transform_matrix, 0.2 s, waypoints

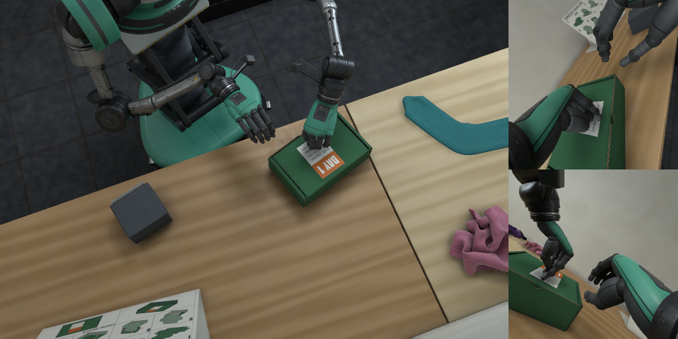R 551 -11 938, 77 1 -63, 63 -2 77, 21, tips 15 29 125, 21 65 125, 4 65 125, -12 65 121, -27 67 109. L 621 81 884, 8 -13 -99, -48 86 -15, 0, tips 12 -61 113, 23 -41 122, 2 -50 124, -12 -51 121, -27 -53 109. Base. Camera 1012 -330 2180, -30 17 -94, 62 79 -5
right matrix: 0.005 0.635 0.773 0.551 1.000 -0.017 0.008 -0.011 0.018 0.772 -0.635 0.938; gripper: 0.021; thumb: 0.015 0.029 0.125; index: 0.021 0.065 0.125; middle: 0.004 0.065 0.125; ring: -0.012 0.065 0.121; little: -0.027 0.067 0.109
left matrix: -0.873 -0.483 0.076 0.621 -0.489 0.863 -0.131 0.081 -0.003 -0.152 -0.988 0.884; gripper: 0.000; thumb: 0.012 -0.061 0.113; index: 0.023 -0.041 0.122; middle: 0.002 -0.050 0.124; ring: -0.012 -0.051 0.121; little: -0.027 -0.053 0.109
base: 0.000 0.000 0.000

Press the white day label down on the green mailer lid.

right matrix: 0.012 0.635 0.772 0.553 1.000 -0.022 0.003 -0.011 0.019 0.772 -0.635 0.937; thumb: 0.015 0.028 0.125; middle: 0.004 0.064 0.125; ring: -0.012 0.066 0.122; little: -0.028 0.067 0.109
left matrix: -0.865 -0.497 0.070 0.639 -0.502 0.856 -0.125 0.082 0.003 -0.143 -0.990 0.894; thumb: 0.011 -0.045 0.122; index: 0.025 -0.050 0.125; middle: 0.002 -0.052 0.126; ring: -0.012 -0.052 0.121
